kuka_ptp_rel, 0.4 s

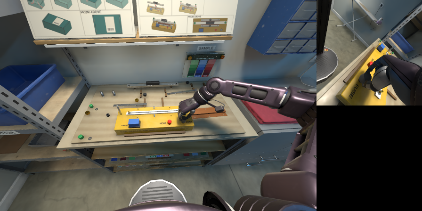R joints 96 61 -107 110 121 -55 -59, 413 -153 114, 0 0 -100, -8 100 0, 11, tips 10 23 105, 16 55 106, 5 37 59, -8 35 52, -18 34 47. Torso joints 684. Base. Camera 129 -8 542, 66 -4 -75, -7 -100 0

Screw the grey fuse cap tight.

GRIP(15.3)
SET_thumb({thumb_x 0.1, thumb_y -16.0, thumb_z 3.2})
SET_index({index_x -2.2, index_y 15.1, index_z 2.9})
